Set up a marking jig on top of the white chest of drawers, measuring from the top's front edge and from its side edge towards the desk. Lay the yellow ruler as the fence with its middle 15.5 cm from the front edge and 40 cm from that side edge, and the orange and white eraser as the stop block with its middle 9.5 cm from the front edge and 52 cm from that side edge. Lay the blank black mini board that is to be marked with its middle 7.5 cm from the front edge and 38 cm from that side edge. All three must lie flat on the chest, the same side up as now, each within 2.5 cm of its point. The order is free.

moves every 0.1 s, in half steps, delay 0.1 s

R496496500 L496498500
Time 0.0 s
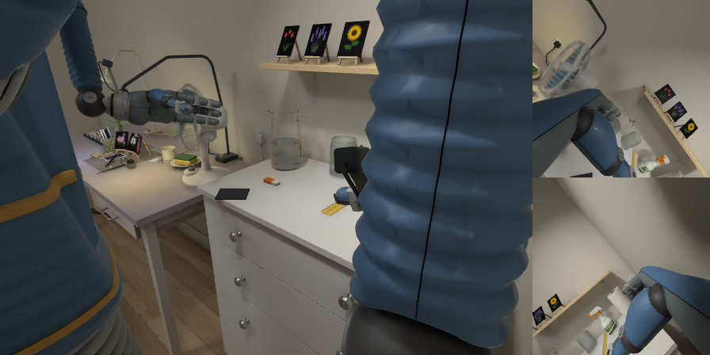C523 R548547360493524597598485511154t526483696i537667699m507668700r478668694e515438302 L447546507594515468471482406154t526517696i537333699m507332700r478331694e341444535

Ri499500500m500497500
Ri496500500m500469498r500484502
Ri493500499m501430477r500434490
Ri491500499m503414440r502406454
Rm503437432r504419417
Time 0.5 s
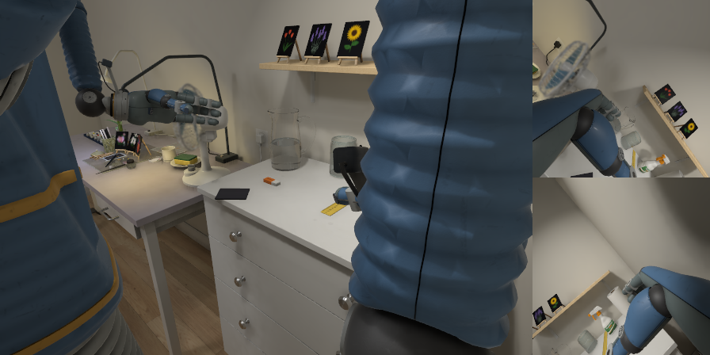C523 R547547360493524597598485511132t526483696i532666698m507615688r478624692e515438302 L447546507594515468471482406154t526517696i537333699m507332700r478331694e341444535

Rm503473451r504462425
hold
Rm500498490r500500488
Rm500499493
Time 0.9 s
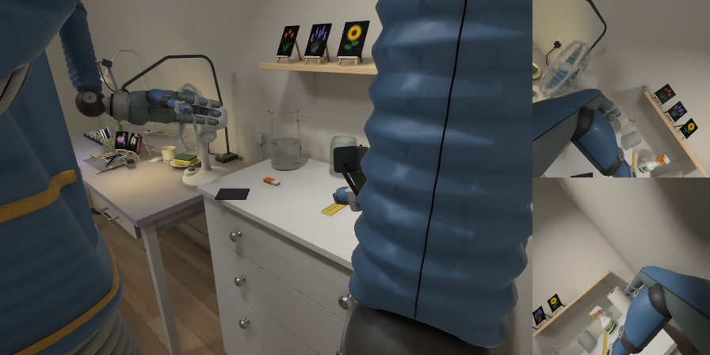C523 R547547360493524597598485511110t526482696i527667697m511571626r482565608e515438302 L447546507594515468471482406154t526517696i537333699m507332700r478331694e341444535

hold
R498496501t500502501i500493502m500500498
R498500512498502501500t500510502i500483502
R499508529494506502500t500511502i500482502
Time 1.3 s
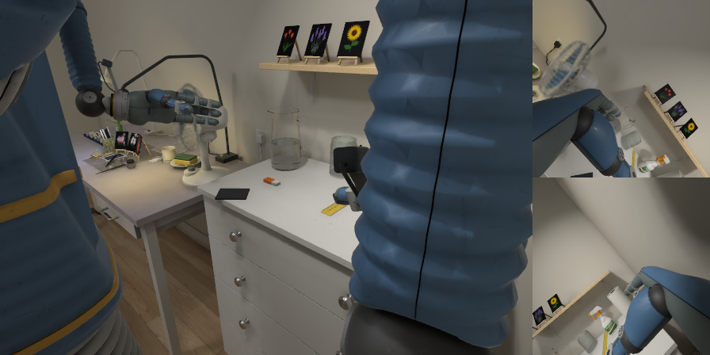C523 R548547360493524597598485511107t527483697i527663699m510570620r481564607e515438302 L447546507594515468471482406154t526517696i537333699m507332700r478331694e341444535

R500516556489512505500t500511501i500487500
R503526579484516509500t500511500i500489500
R505532598479520511500t500510500i500488500
R505536609475522513500t500510500i500488500
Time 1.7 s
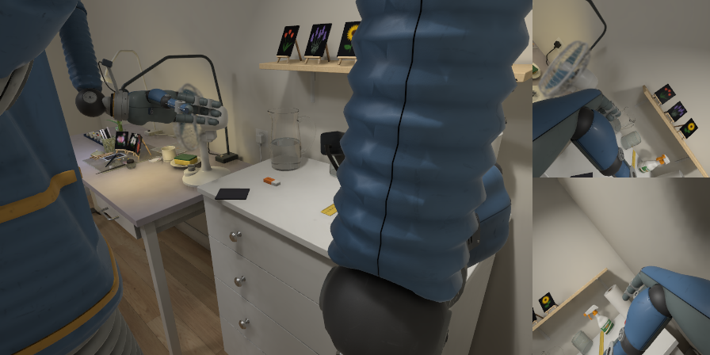C523 R549551371499530595599490505081t527499698i527643700m510570620r481564607e515436309 L447546507594515468471482406154t526517696i537333699m507332700r478331694e341444535

R505538613472524512500t500510500i500488500
R505538615472524512500t500510500i500488500
R505538615473524514500t500510500i500488496
R504538616475524513500t500510500i501488489e495482641
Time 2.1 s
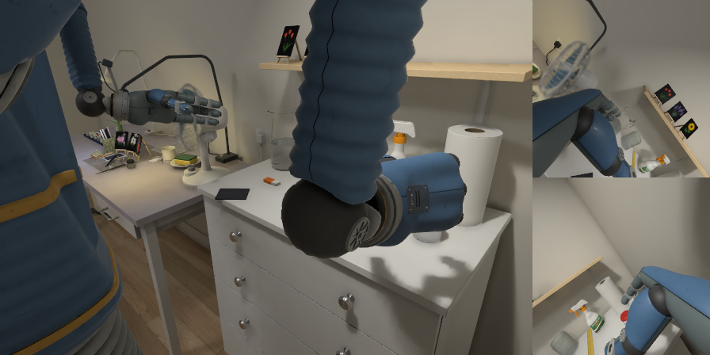C523 R552560391510545589599497491061t527511698i527627700m510570620r481564607e515432324 L447546507594515468471482406154t526517696i537333699m507332700r478331694e341444535

R504540616475524513500t500510500i503488480
R504540618473524514500t500510500i503490483
R505540620473524514500t500510495i501497491
R505538620473522514500t501510489i501497497
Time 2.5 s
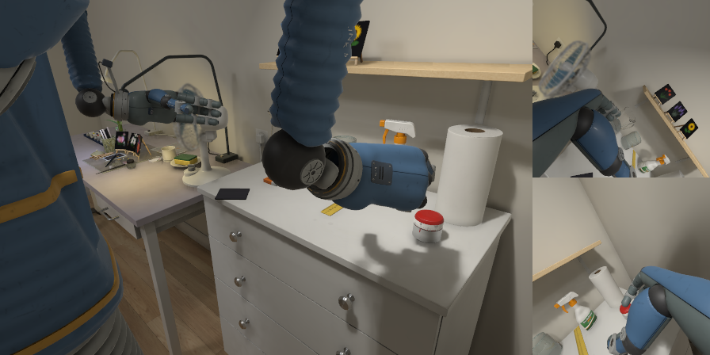C523 R554568411519558579597503475041t527523698i530611679m510570620r481564607e511429352 L447546507594515468471482406154t526517696i537333699m507332700r478331694e341444535

R505540620474522511500t502511483
R507538619474524511500t502509482 L497496499
R506538617475524513500t500509493i500497499m500500499r500500499
R507536614477522512500t499496504i500500501
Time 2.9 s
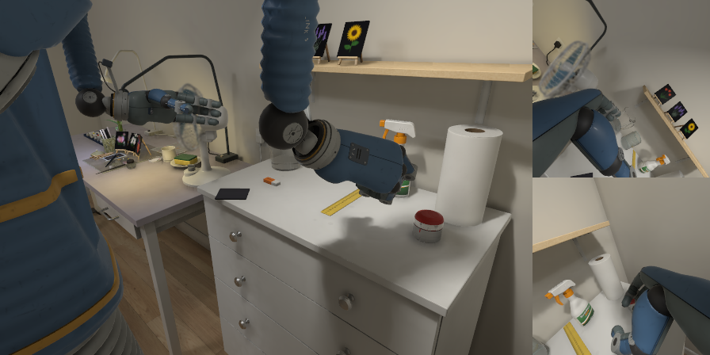C523 R556577432525571566592505460026t529537679i531609678m510570620r481564607e497427383 L447546508594515468471482406154t526517696i537333699m507332700r478331694e341444535

R505534604479520511500t500500501
R506528591480516509500t501502495i500501501
R506522580483516507500t501505495i500497499
R507520573485514506500t500499498i500500499m500500501e416548603
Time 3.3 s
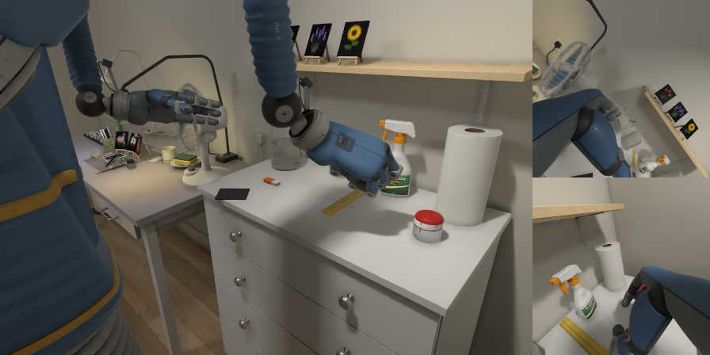C523 R557585450526581553585506448025t529539679i531609679m510570619r481564606e478432407 L447546508594515468471482406154t526517696i537333699m507332700r478331694e341444535

R507520573487514505500t500500499i500498499m501500500e453550572
R508522570487512505500t501505497i501495498m500500496r500501496e497550538
R507524569485512506500t501509496i501491497m500499495r500500495e540554511
R508534570485514506500t501507498i501494498m500499495r500500495e574570495
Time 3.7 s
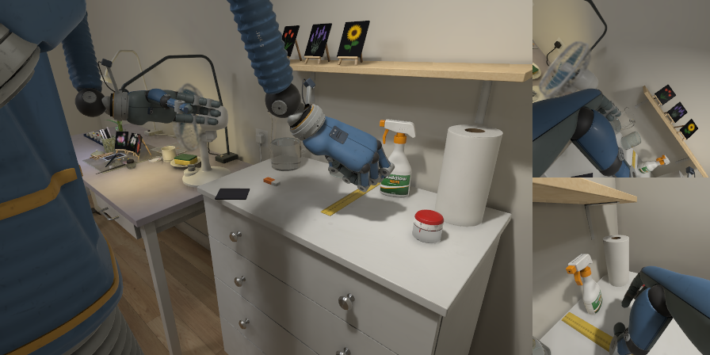C523 R558589463527586543580504440020t530541676i531605677m511570617r481565604e473439416 L447546508594515468471482406154t526517696i537333699m507332700r478331694e341444535

R511546576484516509500t499497500i499506502m500500504r500499504e578596504
R508560564484516509500m500500504r500500505
R506564545488512507500t499495501
R501556523493508505500m500501501
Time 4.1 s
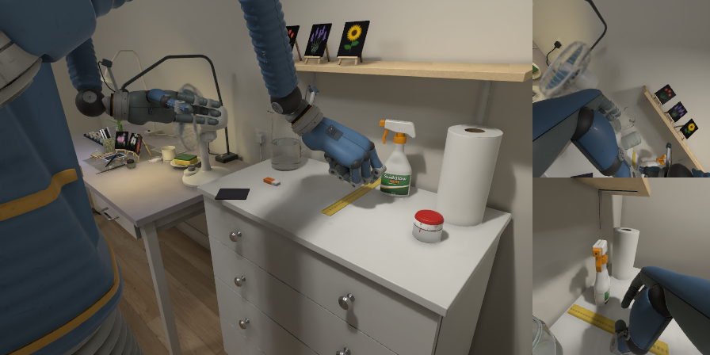C523 R560599475526592529573501431021t529541676i531608678m511569619r481564606e484455418 L447546508594515468471482406154t526517696i537333699m507332700r478331694e341444535

R501544508m500501501
R502524499
hold
R500500496502500499500
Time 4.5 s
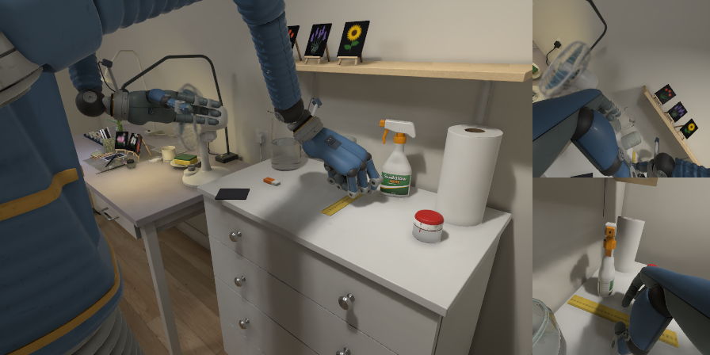C523 R560607478525593526571500429023t529540676i531609678m511570619r481565606e486462419 L447546508594515468471482406154t526517696i537333699m507332700r478331694e341444535

hold
hold
hold
hold
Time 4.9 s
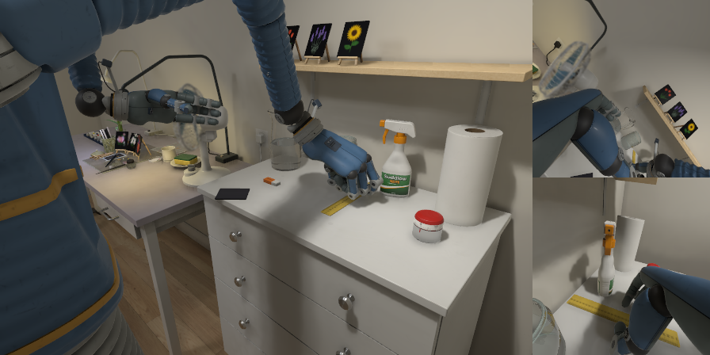C523 R560607478526593526571500429023t529540676i531609678m511570619r481565606e486462420 L447546508594515468471482406154t526517696i537333699m507332700r478331694e341444535

R500494496
R499492494
hold
hold
hold
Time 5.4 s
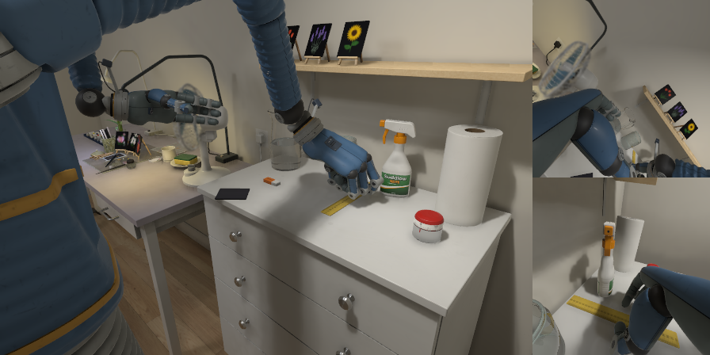C523 R560606477526593526571500429023t529540676i531609678m511570619r481565606e486461419 L447546508594515468471482406154t526517696i537333699m507332700r478331694e341444535

hold
R500502496
R501506493
R503510492501502502500
R503510492
R502510495
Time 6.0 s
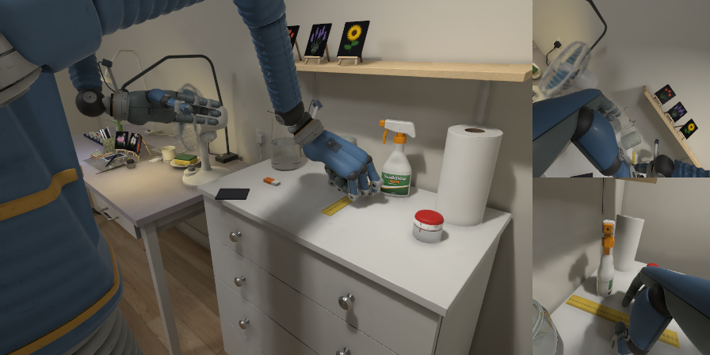C523 R560608477525593526570501429023t529540676i531609678m511570619r481565606e487463419 L447546508594515468471482406154t526517696i537333699m507332700r478331694e341444535

R500510496
R498510496
R498510496
R498510496
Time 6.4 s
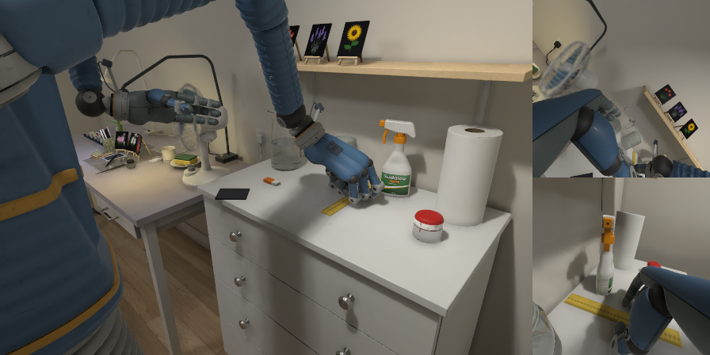C523 R561610476525593526570501429023t529540676i531609678m511570619r481565606e487465419 L447546508594515468471482406154t526517696i537333699m507332700r478331694e341444535

R498496496
R498496496
hold
hold
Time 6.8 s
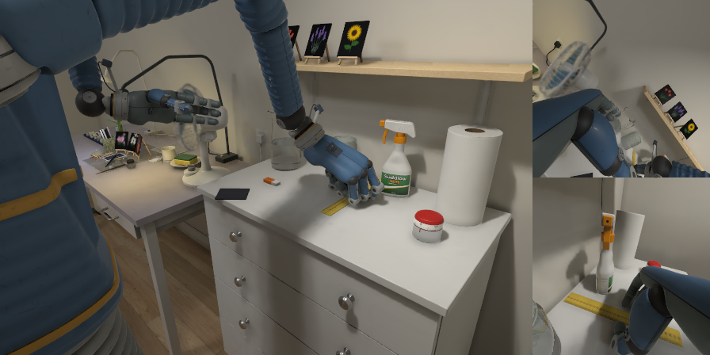C523 R560611476525593526570501429023t529540676i531609678m511570619r481565606e487465419 L447546508594515468471482406154t526517696i537333699m507332700r478331694e341444535

hold
hold
hold
R501498497
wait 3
Rt500507500i500496500
hold
Ri500495500
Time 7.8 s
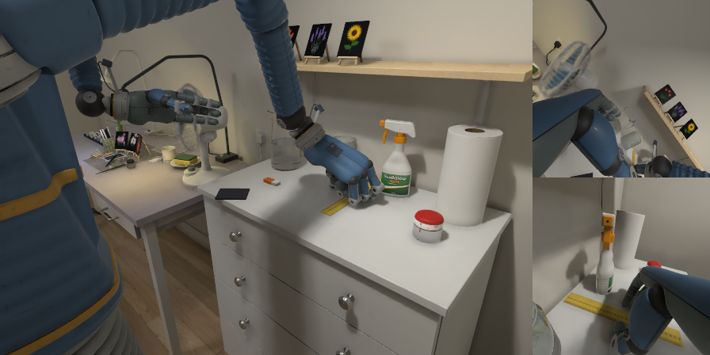C523 R561611476525593526570501429017t529545676i531606678m511570619r481565606e487465419 L447546508594515468471482406154t526517696i537333699m507332700r478331694e341444535

Ri500495500
Rt500501500
Rt500496500i500495500
Rt500496500i500495500
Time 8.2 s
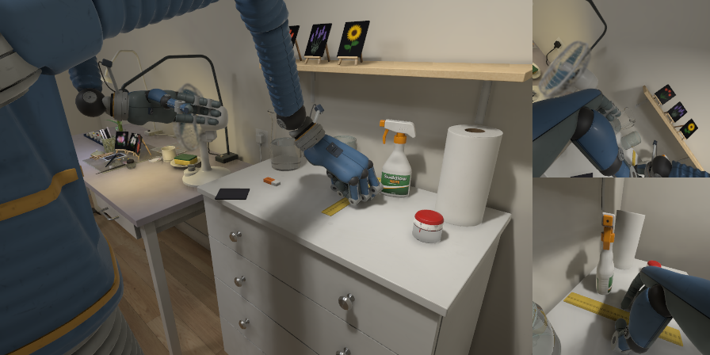C523 R561611476525593526570501429013t529547676i531602678m511570619r481565606e487465419 L447546508594515468471482406154t526517696i537333699m507332700r478331694e341444535

Ri501495500
Ri500495500
R499500498i500495500
Ri500495500
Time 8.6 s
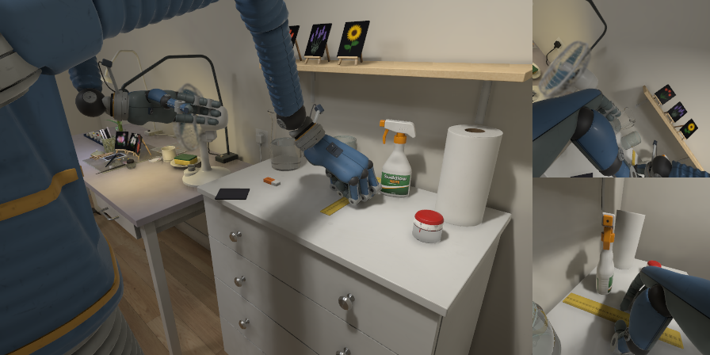C523 R561611476525593526570501429014t529544676i532596679m511570619r481565606e487465419 L447546508594515468471482406154t526517696i537333699m507332700r478331694e341444535

Rt500504500i500499500
R499502498t500507499i500498498m500500497r500500498
R499504498t501508499i501497498m500499495r500500495
Rm500499495
R501506497m500500495r500500495
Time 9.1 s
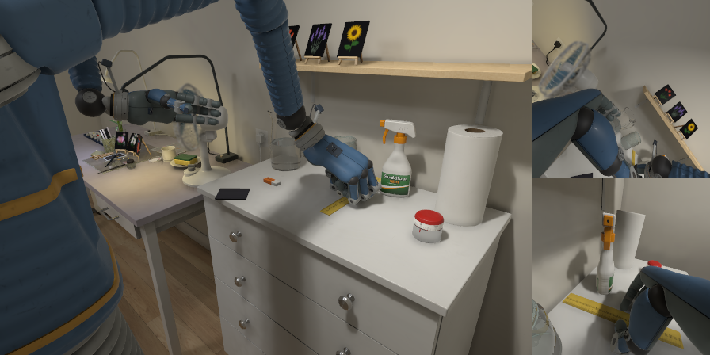C523 R561611477525593526570501429013t529545676i532597679m511570616r481565603e487465419 L447546508594515468471482406154t526517696i537333699m507332700r478331694e341444535

Rm500500495r500500495
R501504497
Rt500506499m500500495r500501496
Rm500500495r500501496
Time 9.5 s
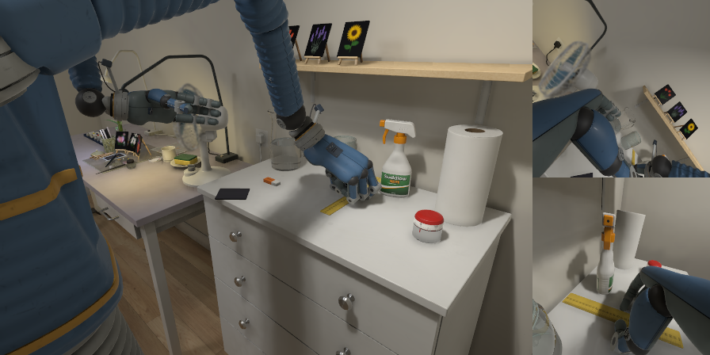C523 R561611477525593526570501429012t530545676i532597679m511569610r481565598e487465419 L447546508594515468471482406154t526517696i537333699m507332700r478331694e341444535

hold
R500504496m500500495r500501496
hold
Rm500501497r500502497
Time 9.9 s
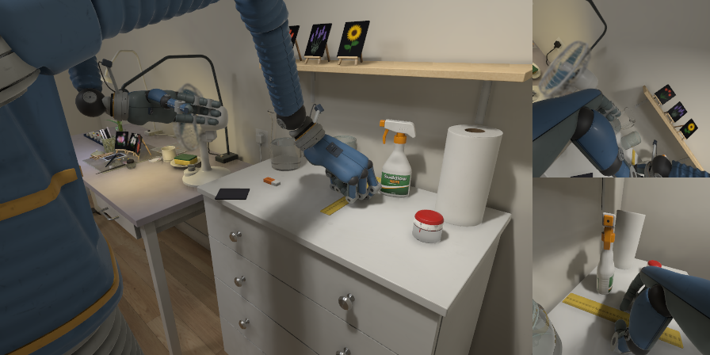C523 R561611477525593526570501429013t529545676i532597679m511570604r481566593e487465419 L447546508594515468471482406154t526517696i537333699m507332700r478331694e341444535

R498494494m500502498r500502498
R492488491500498500500
R474484480499490498500
R449486467499480498500
